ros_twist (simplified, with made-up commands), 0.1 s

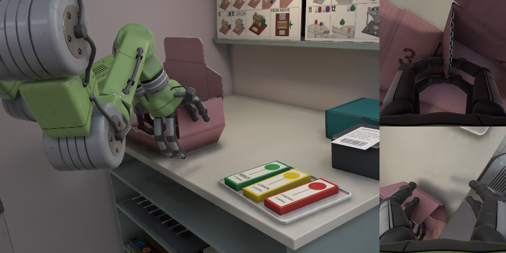R 368 16 964, 45 7 -89, -83 -33 -44, 104, tips 18 -60 147, 18 60 147, -18 60 147, -18 -60 146. L 447 312 885, 34 8 -94, 46 -88 9, 0, tips 19 9 131, 18 -5 132, -18 -3 127, -18 8 127. Base. Camera -110 -805 1273, 49 82 -29, 84 -53 -12

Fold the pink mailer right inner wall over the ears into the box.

right_twist: {linear: {x: -0.009, y: 0.143, z: 0.003}, angular: {x: 0.06, y: 0.01, z: -0.12}}
right_gripper: {position: 0.104}
right_thumb: {thumb_x: 0.000, thumb_y: 0.000, thumb_z: 0.000}
right_index: {index_x: 0.000, index_y: 0.000, index_z: 0.000}
right_middle: {middle_x: 0.000, middle_y: 0.000, middle_z: 0.000}
right_ring: {ring_x: 0.000, ring_y: 0.000, ring_z: 0.000}
left_twist: {linear: {x: 0.000, y: 0.000, z: 0.000}, angular: {x: 0.00, y: 0.00, z: 0.00}}
left_gripper: {position: 0.000}
left_thumb: {thumb_x: 0.000, thumb_y: 0.000, thumb_z: 0.000}
left_index: {index_x: 0.000, index_y: 0.000, index_z: 0.000}
left_middle: {middle_x: 0.000, middle_y: 0.000, middle_z: 0.000}
left_ring: {ring_x: 0.000, ring_y: 0.000, ring_z: 0.000}
cmd_vel: {linear: {x: 0.000, y: 0.000}, angular: {z: 0.00}}
